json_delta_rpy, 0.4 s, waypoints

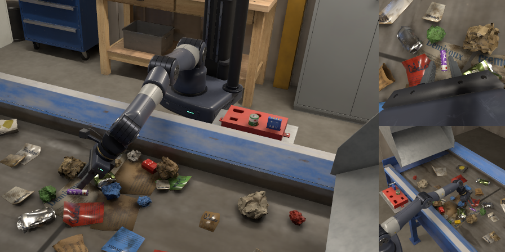R 810 109 59, 40 -46 -80, -75 -67 1, 34. Camera 1481 904 914, -71 -45 -54, -56 83 5

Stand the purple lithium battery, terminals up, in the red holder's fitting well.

{"arm": {"position": {"x": 0.1, "y": 0.6, "z": -37.4}, "rotation": {"roll": 0.0, "pitch": -0.1, "yaw": 0.0}}}
